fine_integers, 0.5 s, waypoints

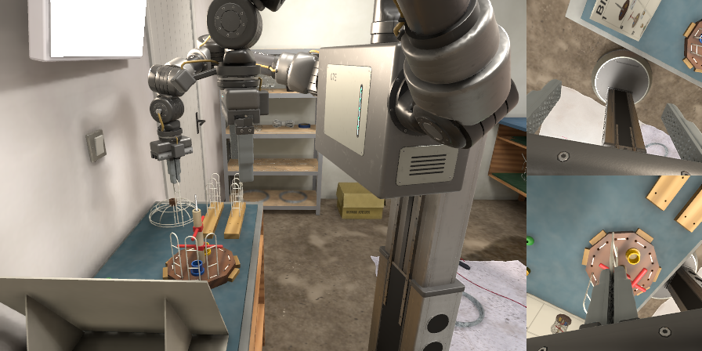R 527 -289 1104, 0 0 -100, -84 -55 0, 3. L 380 160 1285, 0 0 -100, 0 -100 0, 110. Base. Camera 441 682 1451, -17 -92 -34, -98 19 -1
52738,-28884,110414,27593,-14930,-7,252,37980,16013,128535,31411,23,15,11000,0,0,0

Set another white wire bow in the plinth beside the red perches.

55424,-20236,105914,24181,-19990,-4,0,38002,16090,128595,31405,22,7,11000,3,-1,1
